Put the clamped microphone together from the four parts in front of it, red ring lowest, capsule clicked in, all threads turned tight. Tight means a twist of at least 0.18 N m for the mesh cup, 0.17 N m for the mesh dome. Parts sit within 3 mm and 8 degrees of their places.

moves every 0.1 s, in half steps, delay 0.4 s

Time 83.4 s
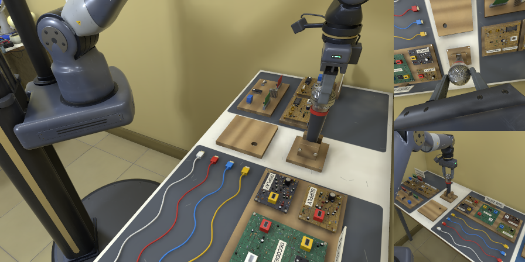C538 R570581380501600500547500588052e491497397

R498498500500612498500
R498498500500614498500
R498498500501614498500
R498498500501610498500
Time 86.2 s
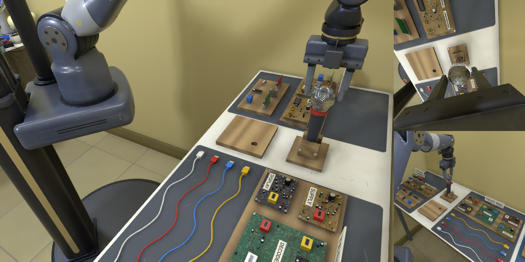C538 R570582380501600499593499464060e491497397

R498498500500394500500
R498498500500392500500
R498498500498396500500
R498498500498394500500
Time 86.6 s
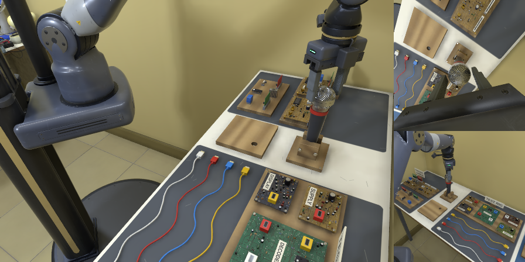C538 R570582380501600500591499542060e491497397

R498498500500394500500
R498498499500396500500
R498498499500396500500
R498498500500394500500
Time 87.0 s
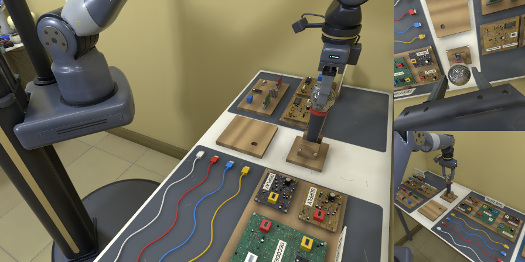C538 R570582380501600500543500590060e491497397

R498498500500394500500
R498498500500396500500
R498498500498394500500
R498498500498392500500
